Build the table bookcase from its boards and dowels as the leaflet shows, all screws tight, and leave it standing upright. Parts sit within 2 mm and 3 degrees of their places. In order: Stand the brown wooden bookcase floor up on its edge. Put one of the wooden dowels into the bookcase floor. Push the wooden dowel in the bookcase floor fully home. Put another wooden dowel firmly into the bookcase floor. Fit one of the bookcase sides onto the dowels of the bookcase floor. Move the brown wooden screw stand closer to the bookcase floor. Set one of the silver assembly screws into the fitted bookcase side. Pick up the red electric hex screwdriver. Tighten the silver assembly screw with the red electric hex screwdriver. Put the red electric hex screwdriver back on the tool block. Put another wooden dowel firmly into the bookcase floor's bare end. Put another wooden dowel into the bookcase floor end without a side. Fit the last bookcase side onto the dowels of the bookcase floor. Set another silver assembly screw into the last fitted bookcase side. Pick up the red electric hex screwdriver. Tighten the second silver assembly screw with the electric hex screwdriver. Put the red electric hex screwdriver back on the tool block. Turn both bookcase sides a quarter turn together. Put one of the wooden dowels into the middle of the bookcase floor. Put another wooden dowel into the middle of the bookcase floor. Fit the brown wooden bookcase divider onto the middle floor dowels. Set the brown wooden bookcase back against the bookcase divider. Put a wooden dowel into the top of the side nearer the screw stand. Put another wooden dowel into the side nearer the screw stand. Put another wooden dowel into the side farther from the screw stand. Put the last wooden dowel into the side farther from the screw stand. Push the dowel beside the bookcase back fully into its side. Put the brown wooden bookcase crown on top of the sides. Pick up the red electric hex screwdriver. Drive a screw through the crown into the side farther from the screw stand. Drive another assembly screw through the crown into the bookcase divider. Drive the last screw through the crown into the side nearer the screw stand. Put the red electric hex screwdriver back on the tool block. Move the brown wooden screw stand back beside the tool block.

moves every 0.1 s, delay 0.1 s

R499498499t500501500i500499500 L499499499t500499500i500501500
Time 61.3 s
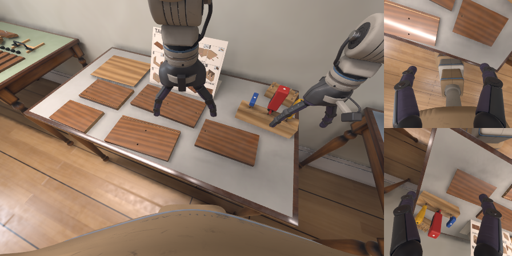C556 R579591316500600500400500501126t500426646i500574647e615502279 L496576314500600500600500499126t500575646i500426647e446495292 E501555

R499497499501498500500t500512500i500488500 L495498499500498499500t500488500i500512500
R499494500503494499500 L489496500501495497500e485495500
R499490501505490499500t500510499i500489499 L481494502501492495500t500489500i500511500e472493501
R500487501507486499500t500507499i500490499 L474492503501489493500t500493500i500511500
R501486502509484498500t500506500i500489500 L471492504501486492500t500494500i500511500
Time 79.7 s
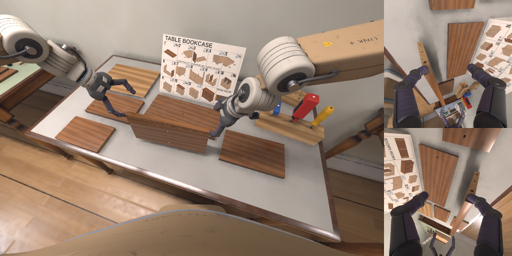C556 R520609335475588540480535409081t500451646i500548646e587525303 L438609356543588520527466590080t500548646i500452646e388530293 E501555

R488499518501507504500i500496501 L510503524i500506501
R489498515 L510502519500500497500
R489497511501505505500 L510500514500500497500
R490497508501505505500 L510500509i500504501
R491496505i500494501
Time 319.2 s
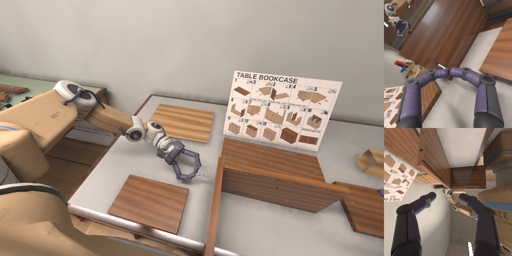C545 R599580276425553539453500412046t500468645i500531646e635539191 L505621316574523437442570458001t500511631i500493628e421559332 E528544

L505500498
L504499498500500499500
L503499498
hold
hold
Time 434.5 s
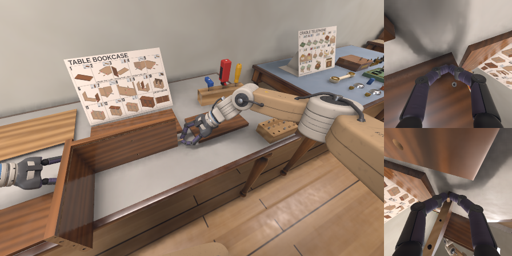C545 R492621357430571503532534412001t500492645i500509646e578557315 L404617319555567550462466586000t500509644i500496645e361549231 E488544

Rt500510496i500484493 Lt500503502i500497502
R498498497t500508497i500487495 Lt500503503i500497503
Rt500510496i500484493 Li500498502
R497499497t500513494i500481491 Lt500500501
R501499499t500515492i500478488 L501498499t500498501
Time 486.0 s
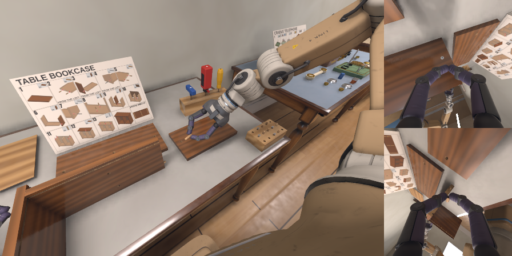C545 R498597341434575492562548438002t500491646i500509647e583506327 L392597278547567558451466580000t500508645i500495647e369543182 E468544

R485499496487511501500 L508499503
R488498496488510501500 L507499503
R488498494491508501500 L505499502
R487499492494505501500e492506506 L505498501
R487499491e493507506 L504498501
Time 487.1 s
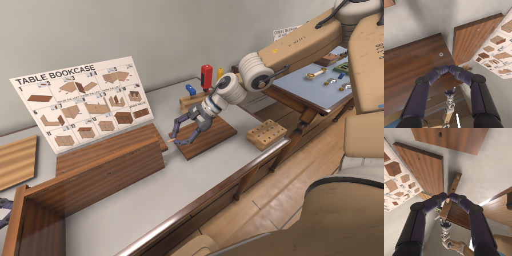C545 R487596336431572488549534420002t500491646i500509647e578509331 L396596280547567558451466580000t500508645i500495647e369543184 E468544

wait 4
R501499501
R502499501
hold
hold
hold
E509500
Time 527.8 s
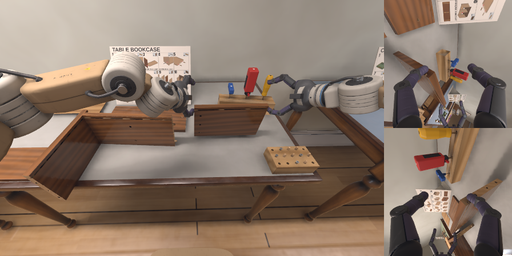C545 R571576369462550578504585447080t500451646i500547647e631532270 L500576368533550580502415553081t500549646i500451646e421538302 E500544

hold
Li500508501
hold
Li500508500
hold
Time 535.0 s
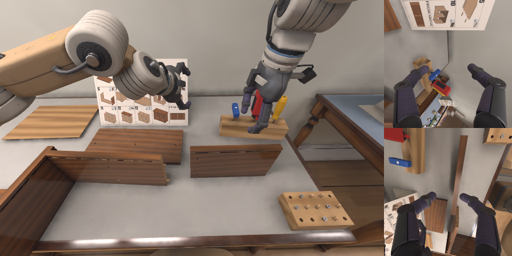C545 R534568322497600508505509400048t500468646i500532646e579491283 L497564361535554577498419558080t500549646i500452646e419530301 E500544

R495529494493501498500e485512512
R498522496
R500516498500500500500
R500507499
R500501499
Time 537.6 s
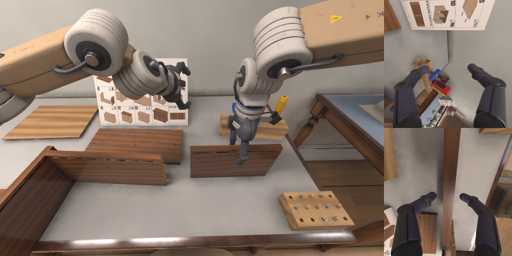C545 R533593320500600500503500400048t500468646i500532646e577502292 L497564361535554577498419558080t500549646i500452646e419530301 E500544

R500499499
Rt500505500
Rt500505500i500495500
Rt500505500
Rt500505500i500496500
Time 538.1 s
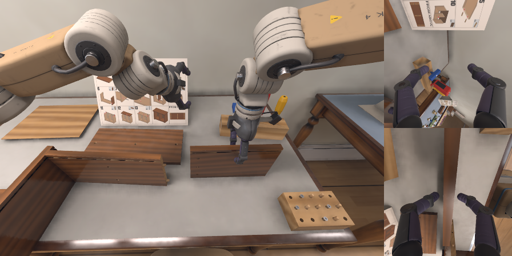C545 R533593320500600500503500400033t500475646i500525646e577502292 L497564361535554577498419558080t500549646i500452646e419530301 E500544

Rt500505500i500496500
Rt500505500i500496500
Rt500505500i500496500
Rt500505500i500496500
Rt500505500i500496500
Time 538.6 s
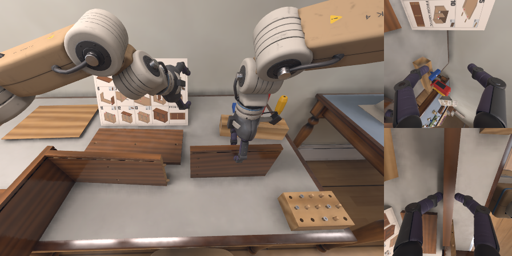C545 R533593320500600500503500400020t500483646i500520646e577502292 L497564361535554577498419558080t500549646i500452646e419530301 E500544

Rt500505500i500496500
Rt500505500i500496500
Rt500501500i500499500
Rt500516492i500477489
R500499499t500530481i500457472
Rt500538472i500448458
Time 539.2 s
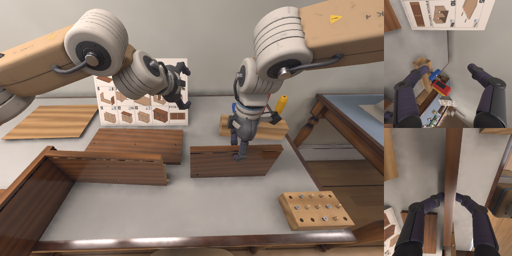C545 R533593320500600500503500400012t500488645i500516646e577502292 L497564361535554577498419558080t500549646i500452646e419530301 E500544

hold
Rt500536474
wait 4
R500497499
hold
hold
R500491499
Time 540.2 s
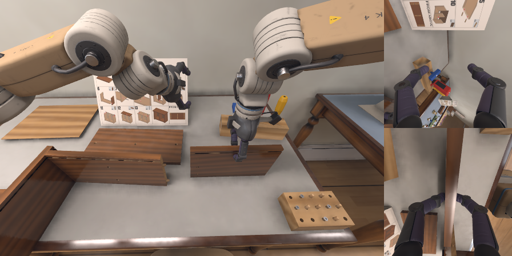C545 R533593320500600500503500400011t500489645i500516646e576502292 L497564361535554577498419558080t500549646i500452646e419530301 E500544

R500485499
R500479498500501500500
R500476498500503500500
R499476498500507500500
R498480497500511500500
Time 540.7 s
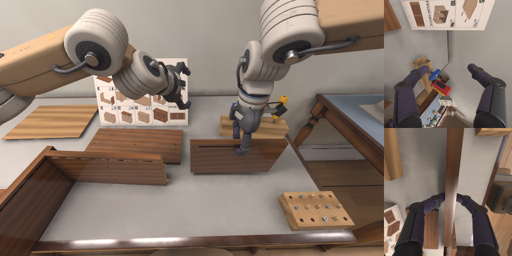C545 R533584320500600500498500400011t500489645i500516646e577498289 L497564361535554577498419558080t500549646i500452646e419530301 E500544

R498482496500515500500
R499481496500517500500
R499480496500518500500
R499480496499518499500e493489492
R498479496500518500500e492486490
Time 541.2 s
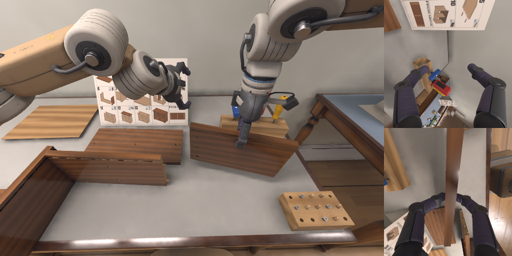C545 R532575318500600499467499405011t500489645i500516646e576494285 L497564361535554577498419558080t500549646i500452646e419530301 E500544

R498479496500518500500e494489491
R498480496500518500500e493490491
R498480496500518500500e492490490
R498480496500518500500e493491491
R498479496500518500500e492491491
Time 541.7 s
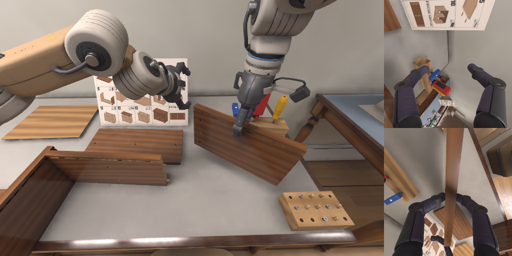C545 R531565317500600500438500422011t500489645i500516646e574487280 L497564361535554577498419558080t500549646i500452646e419530301 E500544

R498479496500518500500e491490490
R499480495500518500500e491492491
R499480496500518500500e492494492
R498480496500518500500e490493491
R498479496500518500500e489492490
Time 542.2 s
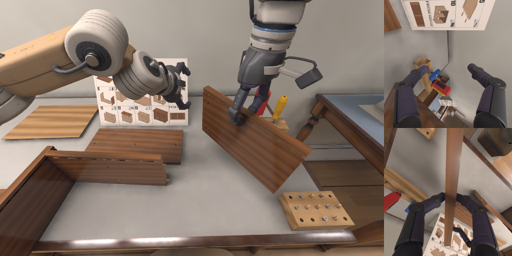C545 R530555316500600500415500447011t500489645i500516646e570483274 L497564361535554577498419558080t500549646i500452646e419530301 E500544

R498479496500518500500e489493490
R499480496500517500500e488493490
R499481496500517500500t500535475i500448457e487493489
R499480496500518500500e486494489
R498479496500518500500e485495489
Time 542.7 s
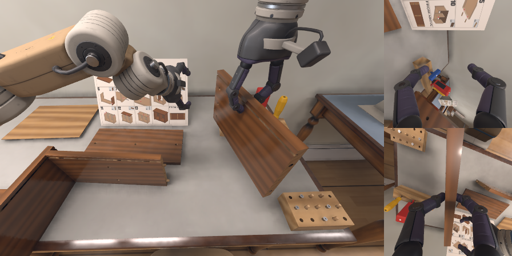C545 R529545314500600500403500478011t500489645i500516645e565479268 L497564361535554577498419558080t500549646i500452646e419530301 E500544

R498481496500517500500e485496489
R499483496500516500500e485497491
R500486496500513500500e488499493
R500489497500508500500e490499495
R500494498500504500500e493500498
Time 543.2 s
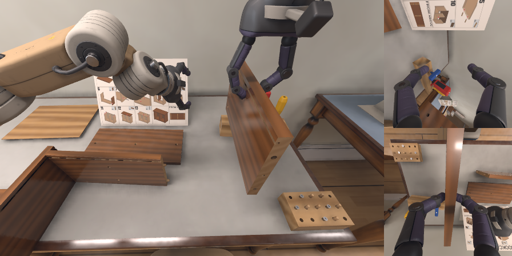C545 R529538313499600500400499503011t500489645i500516645e560476263 L497564361535554577498419558080t500549646i500452646e419530301 E500544

R500497498e496501500
Re498501501
hold
hold
B497505500
B491514500
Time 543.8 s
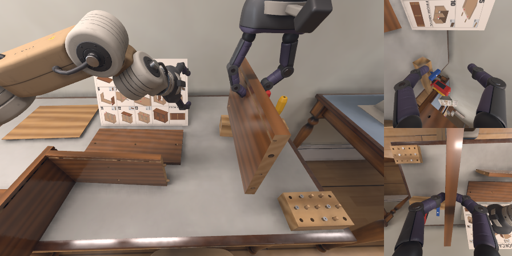C545 R529538313500600500400500504011t500489645i500516645e559476262 L497564361535554577498419558080t500549646i500452646e419530301 E500544

B484524501
B479533501
B474541501
B470545501
B468549501
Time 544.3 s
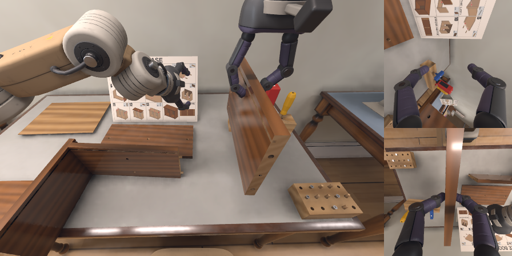C545 R528538313499600500400499504011t500489645i500516645e557476260 L496564361535554577498419558080t500549646i500452646e416530299 E500544

B469548502
B469547502
B473541501
B477536501
B483526501
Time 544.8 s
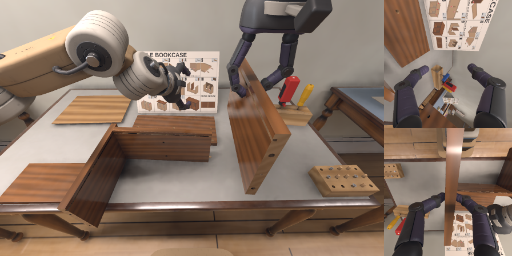C544 R529537313500600500400500504011t500489645i500516645e559476263 L497564361536553577498419558080t500549646i500452646e419531301 E500544

B488517500
B495507500
hold
hold
hold
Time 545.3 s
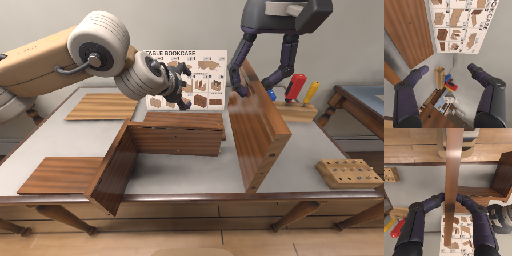C545 R529538314499600500400499504011t500489645i500516645e560476263 L497564362535554577498419558080t500549646i500452646e419531301 E500544

hold
hold
hold
hold
hold
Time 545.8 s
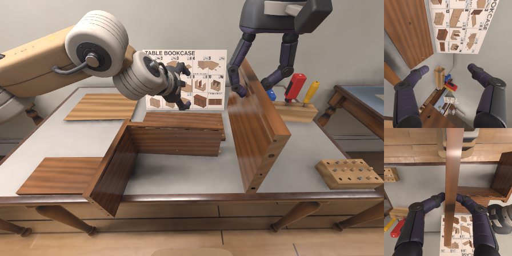C545 R529538313500600500400500504011t500489645i500516645e560476263 L497564361535554577498419558080t500549646i500452646e419530301 E500544

R500498498
R501499498 L498498498t500495500i500505500
R502504498 L489498496499501499500
R503511498 L477498494497502498500i500505500
R505518499 L466499492492504496500t500497500i500505500
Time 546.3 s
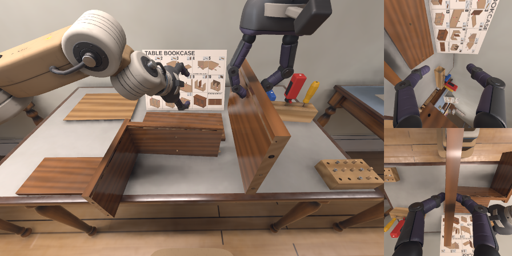C545 R529539313500600500400500504011t500489645i500516645e562477265 L494564361537554576498419559072t500545646i500456646e413531300 E500544

R506523499 L458499491487507494500t500496500i500505500
R506525498 L452500490486508493500t500496500i500505500
R506525498 L448501489486508493500t500495500i500505500
R507526498 L446501489486508493500t500495500i500505500
R507525498 L447503489487507493500t500495500i500505500
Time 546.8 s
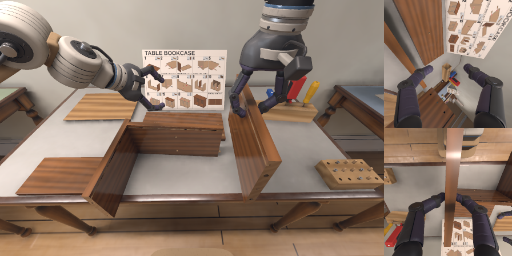C545 R532554313500600500400500504011t500489645i500516645e575482274 L470565355551564557497435576059t500539646i500463646e388536289 E500544

R508524498 L448505489487507493500t500495500i500505500
R508525498 L449509489487508493500t500495500i500505500
R507525499 L451514490486508493500t500495500i500505500
R508525499500501500500 L453521490486507493500t500495500i500505500
R508524498e507511510 L460529492487507494500t500495500i500505500e496498496
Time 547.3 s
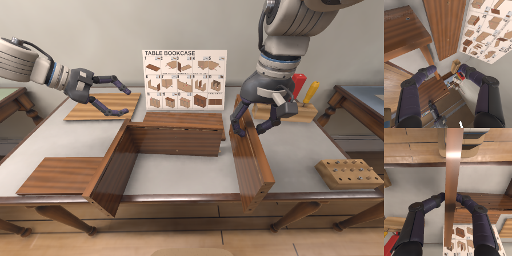C545 R536569313500600500400500504011t500489645i500516645e582489281 L443571350566567533501455589045t500531646i500470646e376539278 E500544

R508525498e507511509 L467537493490506495500t500495500i500505500e501500501
R508525498e506513510 L477544495494503497500t500495500i500505500
R506524499e505514511 L487549495t500495500i500505500
R502523499e500513511 L494549497t500495500i500505500
R497520499e495512511 L499545498t500495500i500505500
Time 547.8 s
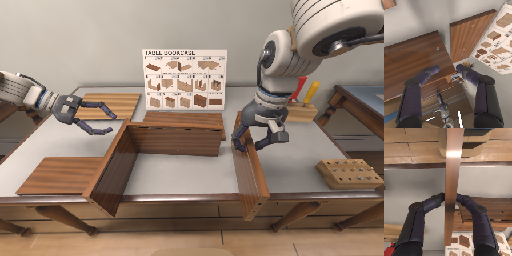C545 R539583313500600500400500505011t500489645i500516645e585496286 L429594347572566520505466594030t500523646i500477646e375545277 E500544

R492516499t500535476i500448456e491510510 L506536497t500495500i500505500
R490511500e489508508 L512524497t500495500i500505500
R492506499e491506506 L516510498t500495500i500505500
R495503499e494504504 L515502498t500495500i500505500
Re496502502 L510498498t500495500i500505500
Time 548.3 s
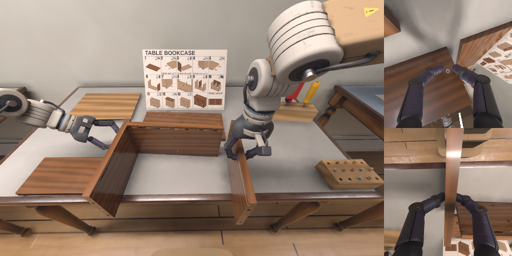C545 R535591313500600500400500505011t500489645i500516645e581500290 L434609346572566520505466594015t500516646i500484646e376552277 E500544

Lt500495500i500505500
Lt500495500i500505500
Lt500495500i500505500
Lt500495500i500505500
Lt500496500i500505500
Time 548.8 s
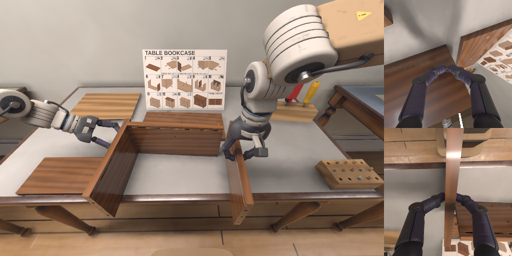C545 R534592314500600500400500505011t500489645i500516645e580500290 L435609346572566520505466594000t500508646i500491647e376552277 E500544

Lt500499499i500502499
Lt500488494i500519491
Lt500494497i500509496
Lt500496499i500505498
Lt500497499
Lt500497499
R501499498 L502498498i500505498
R502499498 L503498498i500504498
hold
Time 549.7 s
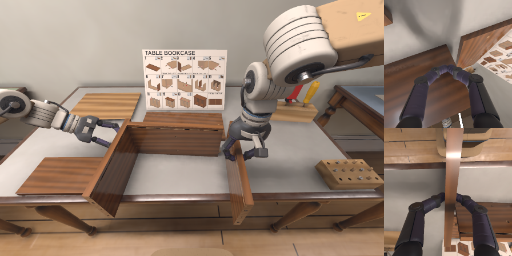C545 R534592313500600500400500505011t500489645i500516645e581500290 L435608346572566520505466594000t500506646i500493647e376552277 E500544

hold
Lt500498498
hold
R500498499500500501500 L502499499
R498500499501500502500 L504498499
R497501499501500502500 L505498500t500497499
R496500499501501502500 L505498500
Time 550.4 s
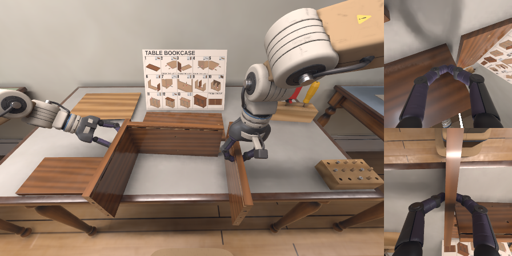C545 R533593313498600501400498505011t500489645i500516645e581501290 L436608346572566520505466594000t500507645i500493646e376552277 E500544

R495499499 L505498499
R494499499 L505498499
R494499499 L504499499
R496499499 L504499499t500498499
R498499499
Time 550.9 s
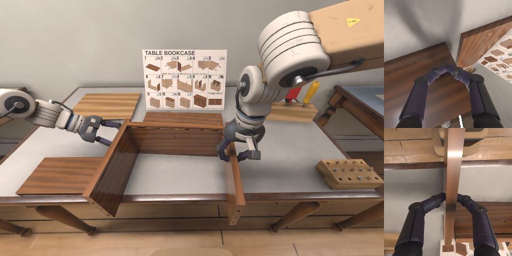C545 R530593314498600501400497506011t500489645i500516646e579501291 L438609347572566520505466594000t500506645i500493646e377553278 E500544

hold
Rt500534477i500448455 Lt500483490i500526484
Lt500470478i500542465
Lt500468475i500543460
Lt500474481i500537469
Lt500481487i500530478
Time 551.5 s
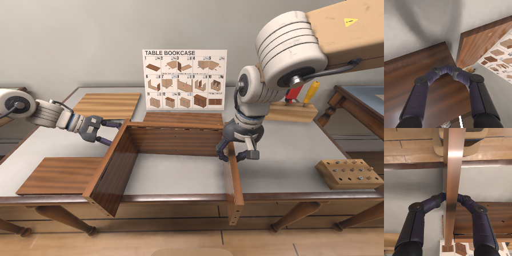C545 R530593314498600501400498506011t500489645i500516646e579501291 L438609347572566520505466594000t500504643i500494645e377553278 E500544

Lt500487492i500522486
Lt500494495i500514492
R502498498500499502500 Lt500508502i500495503
R504498498500499503500 Lt500508502
R505499498500500503500 Lt500508502i500494503
R506498499500500503500 Li500499501
R506498499501500504500
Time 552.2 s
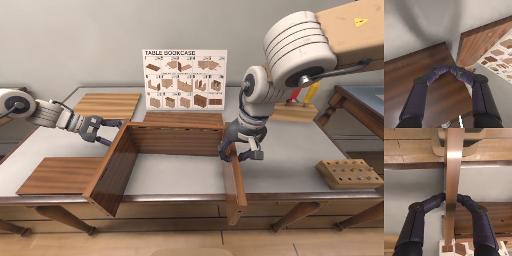C545 R532593313494600501400494505011t500489645i500516646e583502291 L438609347572566520505466594005t500512644i500491647e377553277 E500544

R505498498501500504500 Lt500506501i500498500
R504498498 Lt500489494i500522487
R502499499500500502500 Lt500474484i500540468
R499499499 Lt500466476i500545456
R496499499500500501500 Lt500469478i500540461
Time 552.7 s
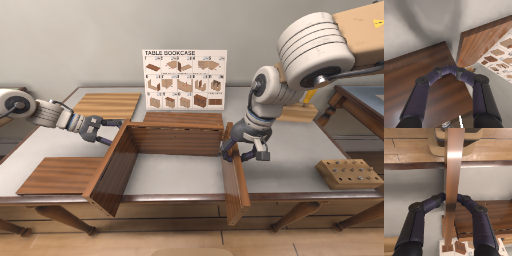C545 R532593313489599501401489505011t500489645i500516646e587503291 L438609347572566520505466594000t500510642i500500642e377553278 E500544

R494499499 Lt500469479i500540462
R495499499
R497499499
hold
Rt500533478i500448454 Lt500475484i500535470
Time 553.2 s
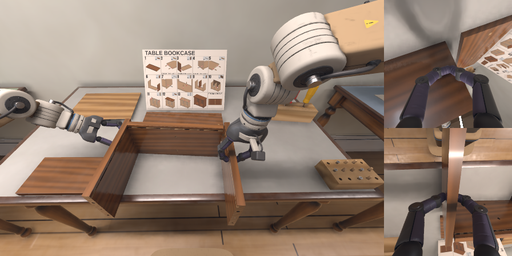C545 R530593313490599501401490505011t500490644i500517646e585503291 L438609347572566520505466594000t500509642i500500642e377553278 E500544

Lt500480488i500529478
Lt500486492i500522485
Lt500492496i500514492
Lt500499499i500505497
Lt500505502i500495502
Lt500507502i500492503
Li500493503
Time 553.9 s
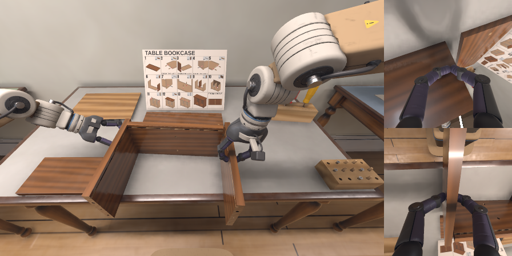C545 R530593313489599501401489505011t500490644i500516646e585503291 L438609347572566520505466594001t500514643i500496643e377553278 E500544

Lt500493497i500510495
Lt500476488i500533477
Lt500465476i500544457
Lt500472481i500536466
Lt500479486i500529475
Lt500485491i500522484
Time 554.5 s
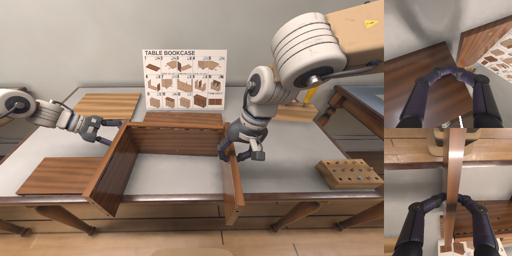C545 R530593313489599501401489505011t500490644i500517646e585503291 L438609347572566520505466594000t500511641i500500641e377553278 E500544

Lt500491495i500515490
Lt500497498i500507496
Lt500503501i500498501
Lt500508503i500490505
hold
Lt500501501i500498501
Lt500482491i500525483
Lt500468480i500542463
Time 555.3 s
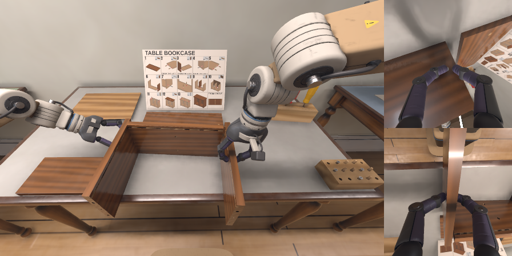C545 R530593313490599501401489505011t500490644i500517646e585503291 L438609347572566520505466594000t500512642i500498642e377553278 E500544

Lt500469478i500539461
Lt500476485i500531474
Lt500482489i500524482
Lt500488494i500517489
Rt500533479i500448453 Lt500494497i500510495
Lt500501500i500501500
Lt500507502i500492504
Lt500509503i500489505
Lt500507502
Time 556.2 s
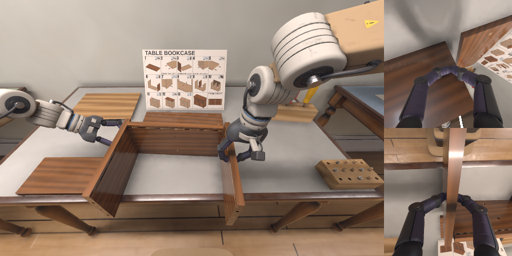C545 R530593313489599501401489505011t500490644i500516646e585503291 L438609347572566520505466594002t500515642i500496642e377553278 E500544

Lt500488495i500516491
Lt500471484i500538471
Lt500465477i500544458
Lt500474483i500534469
Lt500480488i500528478
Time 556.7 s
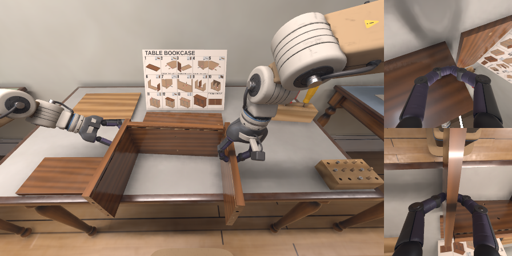C545 R530593313489599501401489505011t500490644i500516646e585503291 L438609347572566520505466594000t500510640i500500639e377553278 E500544

Lt500486492i500521485
Lt500492495i500514491
Lt500498498i500506497
Lt500504501i500497502
Lt500509504i500488506
hold
Lt500493498i500508496
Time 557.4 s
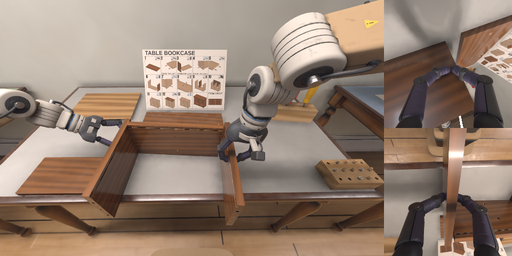C545 R530593313490599501401489505011t500490644i500516646e585503291 L438609347572566520505466594010t500518643i500492644e377553278 E500544

Lt500474486i500534475
R501497499 Lt500464476i500545457
R501497499500500500500 Lt500472480i500536465
Lt500474481i500534467
hold
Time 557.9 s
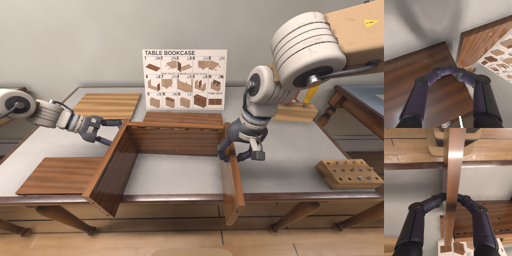C545 R530593313490599501401490505011t500489645i500516646e584503291 L438609346572566520505466594000t500510640i500500639e377553278 E500544

Rt500531481i500449456 Lt500476482i500533468
R501499499t500516493i500470484 Lt500481486i500528475
Rt500499500i500500501 Lt500486490i500521483
Rt500498500i500502500 Lt500491494i500514490
Rt500496500i500504500 Lt500496498i500507496
Rt500491500i500506499 Lt500501502i500499502
Rt500489501i500507500 Lt500507504i500491506
Rt500493500i500502500 Lt500508504i500489507
